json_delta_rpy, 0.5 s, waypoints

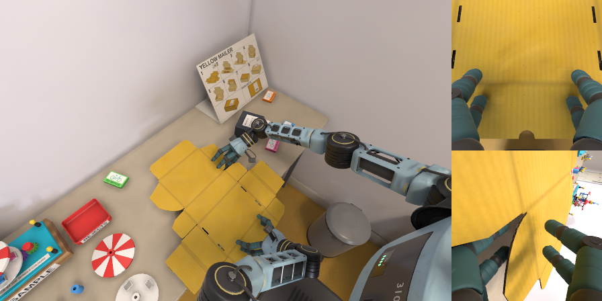R 661 -117 841, 26 83 -49, -4 51 86, 41, tips 18 -29 132, 19 29 131, -19 28 131, -19 -28 131. L 395 -1 791, 79 0 -62, 0 -100 0, 103, tips 19 60 131, 19 -60 131, -19 -60 131, -19 60 131. Base. Camera 331 249 1595, 38 -46 -80, -75 -66 3

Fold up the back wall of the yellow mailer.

{"right": {"position": {"x": 0.2, "y": 0.0, "z": 0.6}, "thumb": {"thumb_x": 0.4, "thumb_y": 0.1, "thumb_z": 0.4}, "index": {"index_x": 0.0, "index_y": 0.4, "index_z": -0.1}, "middle": {"middle_x": 0.0, "middle_y": -0.3, "middle_z": 0.3}, "ring": {"ring_x": 0.0, "ring_y": -0.6, "ring_z": 0.3}}, "left": {"position": {"x": 44.1, "y": 1.3, "z": 30.9}, "rotation": {"roll": -0.1, "pitch": -1.4, "yaw": -0.1}, "thumb": {"thumb_x": 0.0, "thumb_y": 0.2, "thumb_z": 0.0}, "index": {"index_x": 0.0, "index_y": -0.3, "index_z": -0.1}, "middle": {"middle_x": 0.0, "middle_y": 0.7, "middle_z": 0.3}, "ring": {"ring_x": 0.0, "ring_y": -0.8, "ring_z": 0.6}}}
